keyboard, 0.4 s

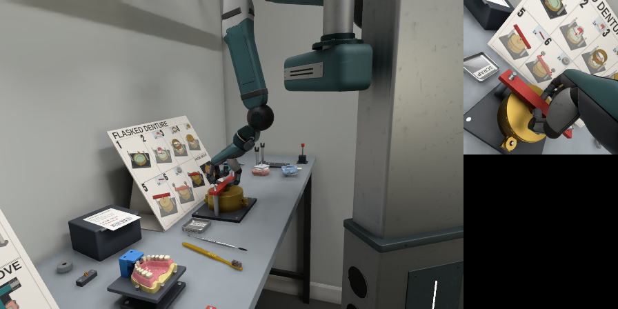R -33 293 869, 1 100 1, -94 1 35, 10, tips 17 29 107, 18 63 109, 6 45 63. Base. Camera 364, -1 22 98, 100 4 0

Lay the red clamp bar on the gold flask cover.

> z13 thumb -1 -16 1 index -2 18 1 middle 0 -1 5
